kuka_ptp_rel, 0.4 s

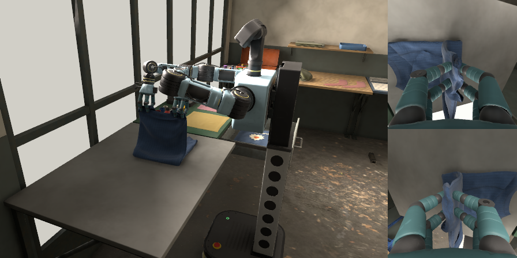R joints 91 -6 -75 36 -89 88 -47, 587 62 969, 0 30 -95, -2 -95 -30, 2, tips 19 -12 129, 19 7 127, -19 9 128, -19 -9 129. L joints 107 19 -97 104 104 -102 -6, 392 63 968, -1 30 -96, -2 96 30, 1, tips 18 11 128, 19 -7 127, -19 -7 128, -19 11 129. Torso joints 636. Base. Camera -146 1357 1512, 31 -86 -40, -94 -35 3

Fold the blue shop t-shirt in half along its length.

R: PTP_REL {A1 0.07, A2 -0.41, A3 -0.05, A4 -0.52, A5 -0.03, A6 0.00, A7 -0.11}
R: GRIP(0.0)
L: PTP_REL {A1 -0.01, A2 0.32, A3 -0.02, A4 0.20, A5 -0.06, A6 0.06, A7 -0.12}
L: GRIP(0.0)
SET_base({forward 0.5, left 62.2, turn_left -0.02})
